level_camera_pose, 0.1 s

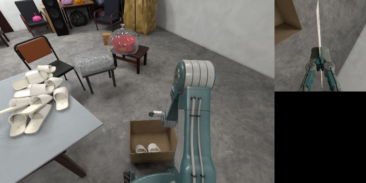R 182 732 502, 7 70 71, 7 -72 70, 0. Base. Head -6 46. Camera 1484, 0 72 70, 100 0 0
R546683376507570571507428570000 B500500500 E500500

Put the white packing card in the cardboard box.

R554696375509580560513440579000
